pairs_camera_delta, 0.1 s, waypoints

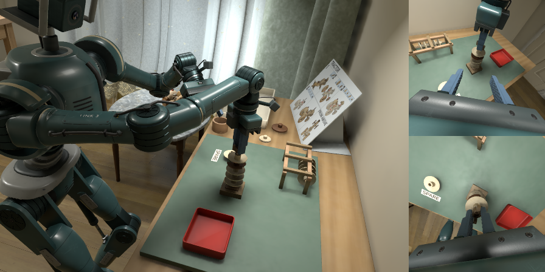R 101 33 923, -7 86 51, 43 49 -76, 18. L 20 -68 1014, 41 87 -28, -83 23 -50, 62. Base. Camera 1527, 7 -85 -51

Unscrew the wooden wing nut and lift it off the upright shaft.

R: position x=+0 y=+1 z=+0 rotation rx=-0.1 ry=+0.1 rz=+0.1 grip=-18 | L: position x=+0 y=+0 z=+0 | base forward=+0 left=+0 turn_left=+0.0
